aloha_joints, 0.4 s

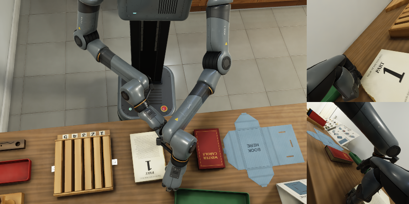R joints 4 18 -42 107 3 -33 13, 529 35 905, 37 29 -88, 68 56 47, 82, tips 17 -2 124, 28 96 125, 6 97 125, -17 97 121. L joints 47 15 -43 60 24 -51 29, 727 44 887, 4 -1 -100, -96 28 -4, 0, tips 23 -43 81, 23 -47 124, 6 -44 75, -13 -40 67. Torso joints 735. Base. Camera 874 -70 1975, -41 6 -91, 3 100 5
[0.815, 0.255, -0.753, 1.039, 0.424, -0.889, 0.510, 0.00, 0.023, -0.043, 0.081, 0.023, -0.047, 0.124, 0.006, -0.044, 0.075, -0.013, -0.040, 0.067, 0.066, 0.313, -0.742, 1.871, 0.057, -0.571, 0.229, 0.86, 0.017, -0.002, 0.124, 0.028, 0.096, 0.125, 0.006, 0.097, 0.125, -0.017, 0.097, 0.121, 0.735, 0.000, 0.000, 0.000]

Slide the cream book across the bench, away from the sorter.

[0.750, 0.278, -0.753, 1.146, 0.374, -0.923, 0.546, 0.00, 0.023, -0.044, 0.081, 0.024, -0.047, 0.124, 0.006, -0.044, 0.075, -0.013, -0.040, 0.067, 0.116, 0.306, -0.733, 1.819, 0.088, -0.560, 0.226, 0.86, 0.017, -0.003, 0.124, 0.028, 0.097, 0.125, 0.006, 0.097, 0.125, -0.017, 0.096, 0.121, 0.735, 0.000, 0.000, 0.000]
